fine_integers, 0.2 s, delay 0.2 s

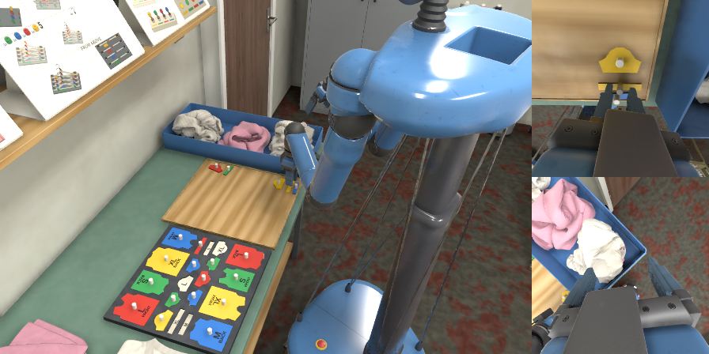R 517 -308 227, 41 -9 -91, -21 -98 0, 94. L 430 -38 43, 0 0 -100, 22 -97 0, 28. Base. Camera -355 1058 1105, 51 -60 -62, -75 -66 2
51717,-30830,22719,30085,-3155,6671,9400,43028,-3774,4329,-31207,-3523,20,2788,0,0,0

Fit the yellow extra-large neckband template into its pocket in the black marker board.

51715,-30825,22724,30084,-3155,6672,9400,43063,-3773,3189,-31217,-3523,1,0,4,-2,0
